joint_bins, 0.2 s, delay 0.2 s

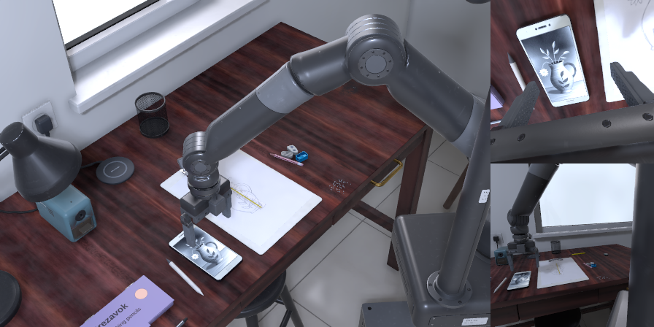R joints -76 44 10 89 -9 48 43, 129 637 65, 0 0 -100, 72 -70 0, 103. Camera -859 552 1207, 72 0 -69, -4 -100 -4

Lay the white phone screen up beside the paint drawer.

127 131 129 127 128 126 129 238
